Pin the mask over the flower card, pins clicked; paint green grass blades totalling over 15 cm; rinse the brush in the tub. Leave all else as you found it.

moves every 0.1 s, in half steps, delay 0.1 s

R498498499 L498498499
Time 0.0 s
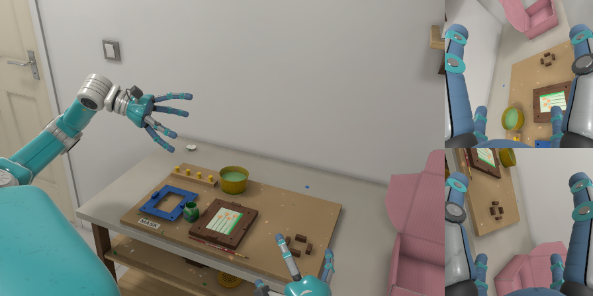C529 R536639385494521597590459515126t500427623i572500623m500572623r428500623e511690310 L473599463594533489491493401126t500573623i573500623m500427623r427500623e381629504

R498492499e501494490 L498492499
R498482499e502478473 L498482499e496482499
R498468499e503460463 L497468497e491466498
R497456497e504446461 L497456497e490454497
R497448497e507438464 L497446497e493448496
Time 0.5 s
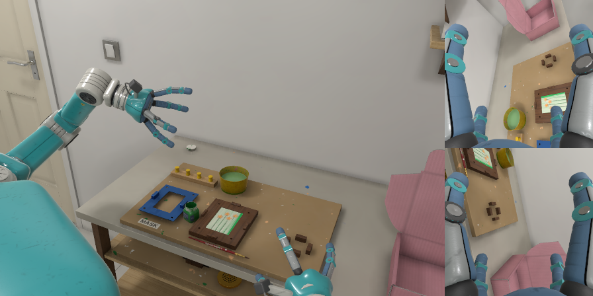C529 R536634385494521597590459515126t500427623i572500623m500572623r428500623e512685305 L473595463594532489491493401126t500573623i573500623m500427623r427500623e381625504

R498446499e507438470 L498446499e495448496
R500450500e505442475 L498450499e495452496
R500454500e500448482 L498454499e494456498
R498456499e499450483 L500456500e494456498
R498458499e499452483 L500458500e494458498
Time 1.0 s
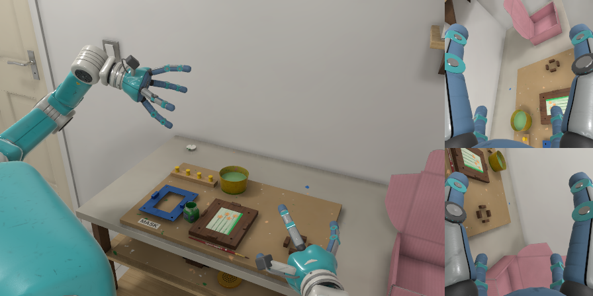C529 R536621385494521597590459515126t500427623i572500623m500572623r428500623e514669298 L473581463594532489491492401126t500573623i573500623m500427623r427500623e379611503

R498458499e499452483 L498460499e494460498
R498456499e500450484 L498456499e496458499
R500456500e500450484 L498456499e497458497
R500458500e499452486 L498458499e496458499
R498458499e499450483 L500458500e496458499
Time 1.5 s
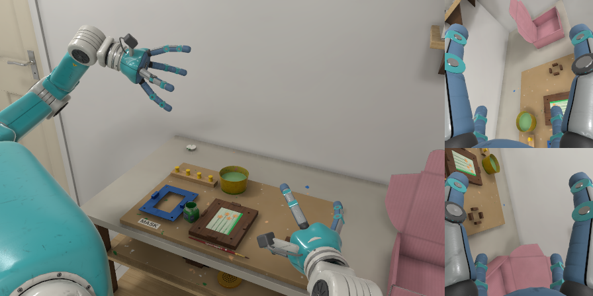C529 R536609385494521597590459515126t500427623i572500623m500572623r428500623e514655294 L473570463594533489491492401126t500573623i573500623m500427623r427500623e378599502

R498462499e497450479 L500460500e496460499
R500472500e493454478 L498472499e493466499
R500484500e494470482 L498486499e493482499
R498494499e499488489
hold
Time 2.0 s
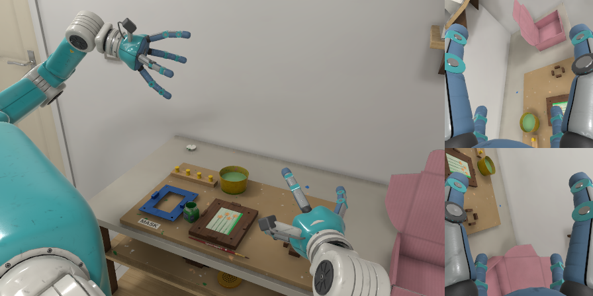C529 R536603385494522597590459515126t500427623i572500623m500572623r428500623e513643289 L473564463594533489491492401126t500573623i573500623m500427623r427500623e377590502

hold
hold
Lr503500500
Lr509500502
Lr528500505
Lr528500504
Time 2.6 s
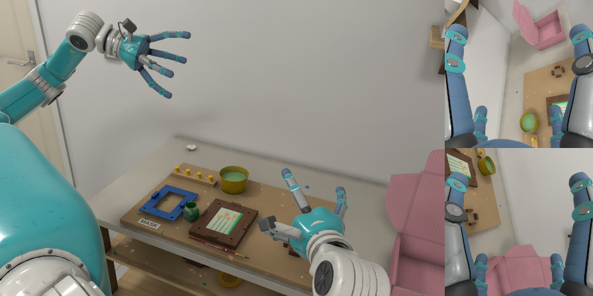C529 R536603385494521597590459515126t500427623i572500623m500572623r428500623e513642288 L473564463594533489491492401126t500573623i573500623m500427623r431500624e377590502

Lr528500502
Lr528500498
Lr527500495
Lr526500492
Lr525500489
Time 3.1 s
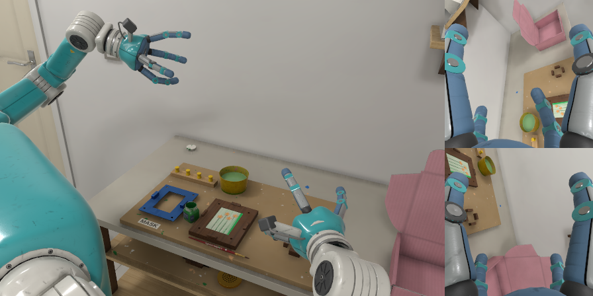C529 R536603385494521597590459515126t500427623i572500623m500572623r428500623e513642288 L473564463594533489491492401126t500573623i573500623m500427623r473500626e377590502

Lr523500487
Lr521500485
Lr516500487
hold
hold
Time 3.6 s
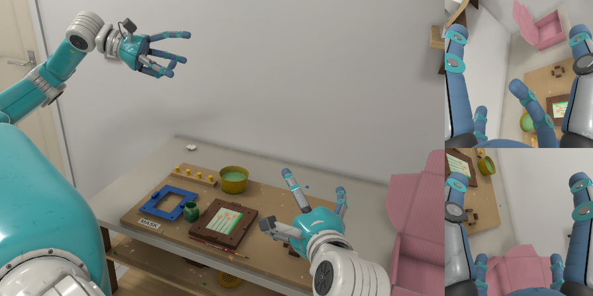C529 R536603385494521597590459515126t500427623i572500623m500572623r428500623e513642288 L473564463594533489491492401126t500573623i573500623m500427623r507500608e377590502

L498496499r502500498
L497494497
hold
hold
hold
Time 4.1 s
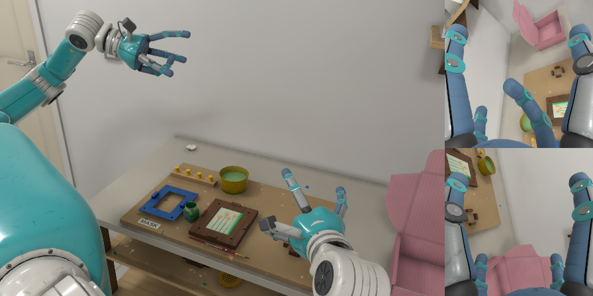C529 R536603385494521597590459515126t500427623i572500623m500572623r428500623e513642288 L473563463594533489491492401126t500573623i573500623m500427623r512500604e377590502

B501500496
B505500483
B510500464
R503498497 L504498498 B514499448
B516498438
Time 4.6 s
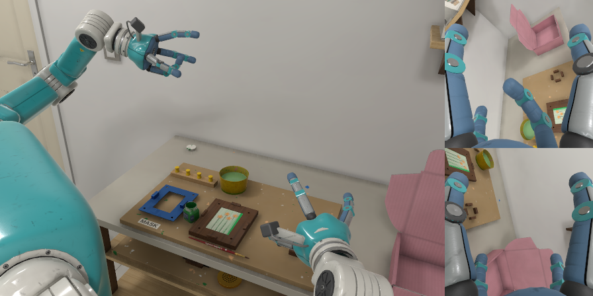C529 R539603378500521598591459509126t500427623i572500623m500572623r428500623e511642285 L481563461593532483484493401126t500573623i573500623m500427623r512500603e384590505

B517497436
B517495443
L500498500 B515493458
B511491475
B505490494
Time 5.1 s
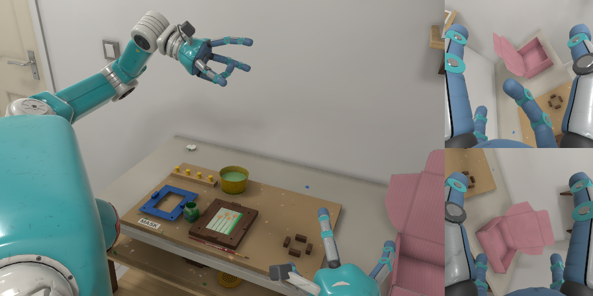C529 R545603355522521595590459488126t500427623i572500623m500572623r428500623e495642269 L508563448587533462462492408126t500573623i573500623m500427623r512500603e425589513

R493494501 L491496501
hold
R498498499 L496496498
hold
hold
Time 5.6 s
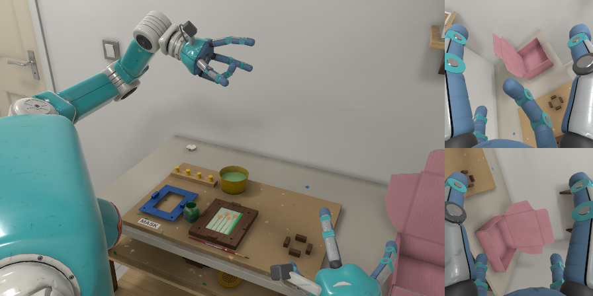C529 R545603355522521595590459488126t500427623i572500623m500572623r428500623e496642270 L507563449587533462463492408126t500573623i573500623m500427623r512500603e427590514

hold
hold
hold
B500500500
E512501
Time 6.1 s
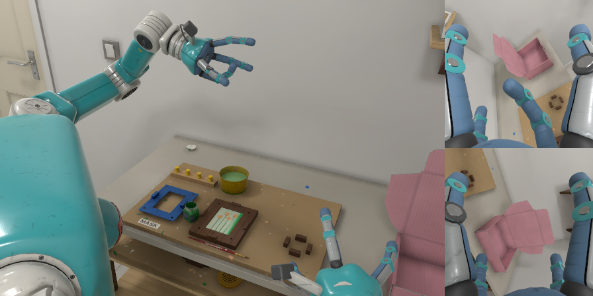C529 R545603355522521595590459488126t500427623i572500623m500572623r428500623e496642270 L508563449587533462463492408126t500573623i573500623m500427623r512500603e427589514

E539502
E571504
E594505
E597505
E579504
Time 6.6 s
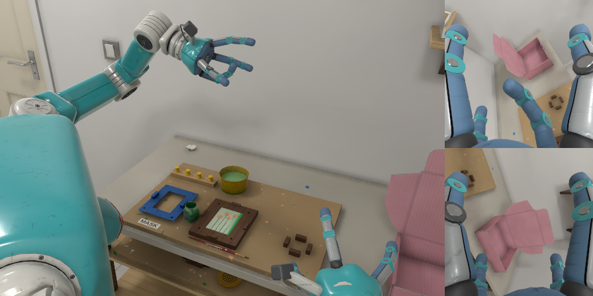C529 R545603355522521595590459488126t500427623i572500623m500572623r428500623e495642270 L507563449587533462463492408126t500573623i573500623m500427623r512500603e426589514

hold
hold
hold
hold
hold
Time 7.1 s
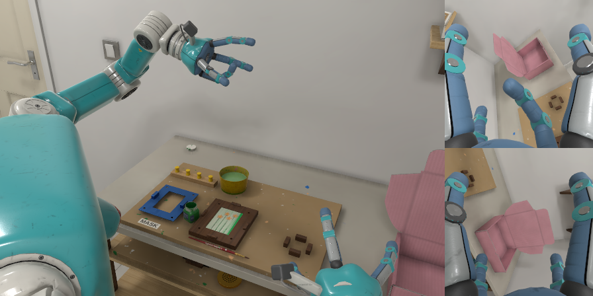C529 R545603355522521595590459488126t500427623i572500623m500572623r428500623e496642270 L507563449587533462463492408126t500573623i573500623m500427623r512500603e427589514

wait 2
L498500501
L502518509498494507500
L508552527493484518500
L512596549490472530500
L509638571487458542500
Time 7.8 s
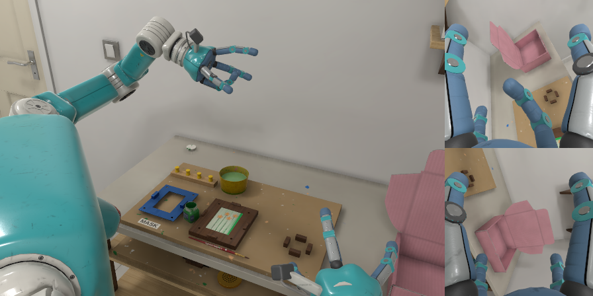C529 R545603355522521595590459488126t500427623i572500623m500572623r428500623e496642270 L509571453586539468471486405126t500573623i573500623m500427623r512500603e425591514

L495672586484446549500
L472698596483436553500
L444710602484428555500e438544511
L416708601490424553500e430538510
L391694592494424549500e432534506
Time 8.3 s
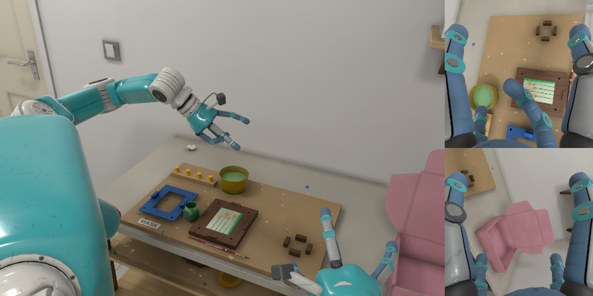C529 R545603355522521595590459488126t500427623i572500623m500572623r428500623e496643270 L501623479566575505536473411126t500573623i573500623m500427623r512500603e412603517

L376672578500428543500e437528503
L373642563504434535500e443522501
L383606548506446528500
L402576533506458521500
L433546521505472514500
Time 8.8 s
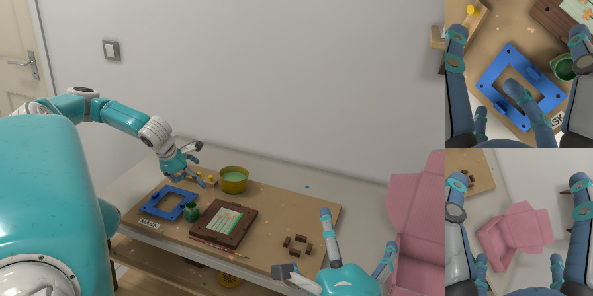C529 R545603355522521595590459488126t500427623i572500623m500572623r428500623e496642270 L468663497526590534585495448126t500573623i573500623m500427623r512500603e395610518

L467520510505486506500
L490504503
hold
hold
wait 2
L502498499
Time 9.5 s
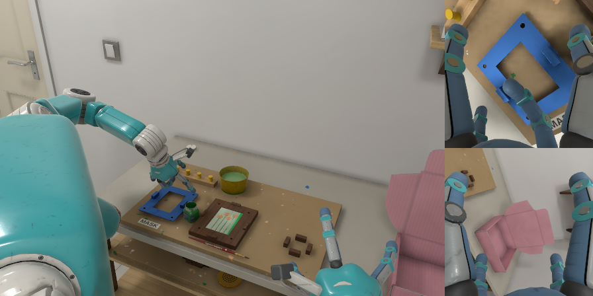C529 R545603355522521595590459488126t500427623i572500623m500572623r428500623e496642270 L462668500519590539590500457126t500573623i573500623m500427623r512500603e392611518

hold
hold
hold
L488516501
L480536503500498500500
L478550504
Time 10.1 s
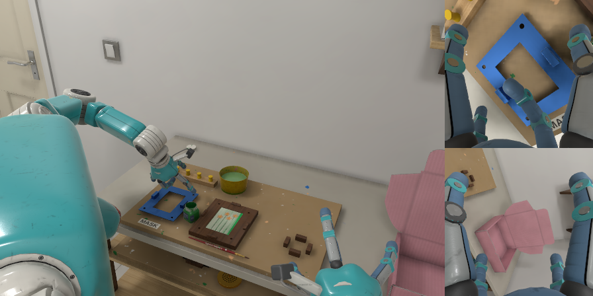C529 R545603355522521595590459488126t500427623i572500623m500572623r428500623e496642270 L461669500519590538590500457126t500573623i573500623m500427623r512500603e391612518

L487552502
L493542500
L497528500
L497514500
hold
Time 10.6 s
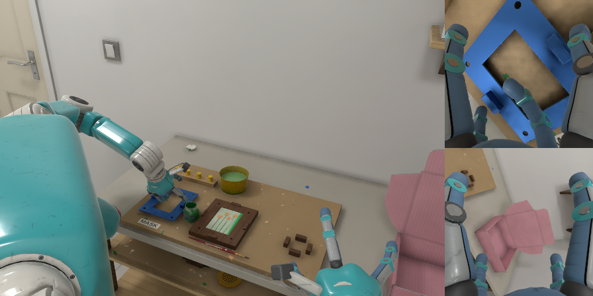C529 R545603355522521595590459488126t500427623i572500623m500572623r428500623e496642270 L458681500518590539591500457126t500573623i573500623m500427623r512500603e388617516

hold
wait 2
Lt500495501m500504500
Lt500487500m500512503
Lm500528505
Lt500490499m500528504
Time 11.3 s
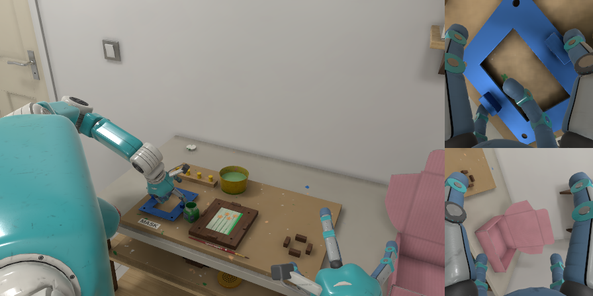C529 R545603355522521595590459488126t500427623i572500623m500572623r428500623e496642270 L458682500518590539591500457117t500565623i573500623m500435625r512500603e388617516

Lt500488498m500528503
Lt500484500m500528502
Lt500481502m500528502
Lt500479505
Lt500477507
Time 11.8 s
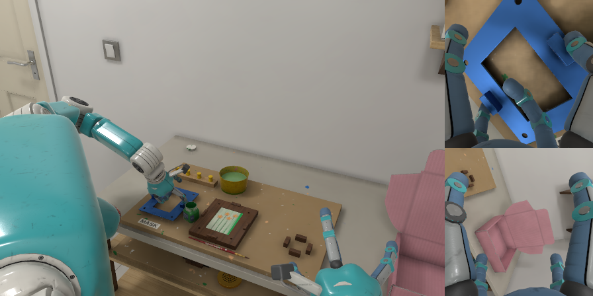C529 R545603355522521595590459488126t500427623i572500623m500572623r428500623e496642270 L458682500518590539591500457115t500565620i573500623m500437626r512500603e388617516

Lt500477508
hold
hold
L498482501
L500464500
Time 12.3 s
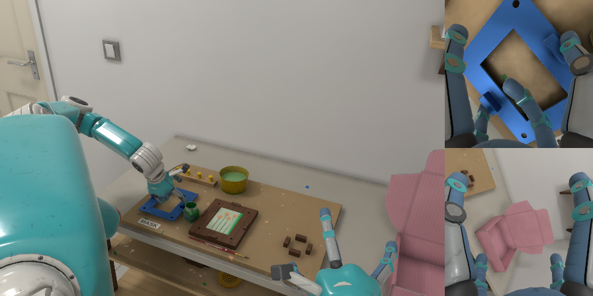C529 R545603355522521595590459488126t500427623i572500623m500572623r428500623e496642270 L458681500519590538590499457115t500564626i573500623m500435625r512500603e388617516

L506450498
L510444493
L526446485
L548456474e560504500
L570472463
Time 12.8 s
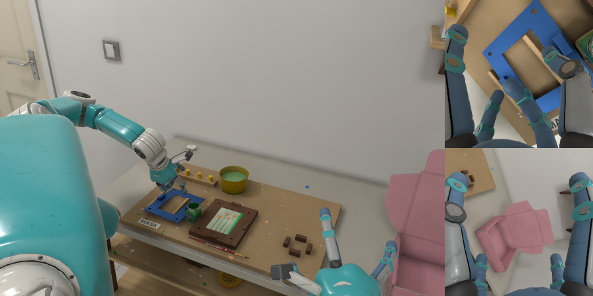C529 R545603355522521595590459488126t500427623i572500623m500572623r428500623e496642270 L462669498519590539590500457065t500543629i573500623m500464628r512500603e392613517

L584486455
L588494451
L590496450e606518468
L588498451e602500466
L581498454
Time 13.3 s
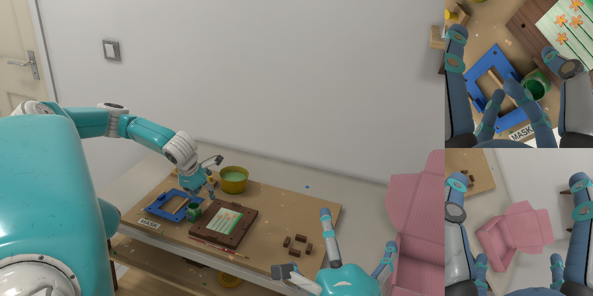C529 R545603355522521595590459488126t500427623i572500623m500572623r428500623e496642270 L485666486518590539591500458064t500542629i573500623m500465628r512500603e418620512

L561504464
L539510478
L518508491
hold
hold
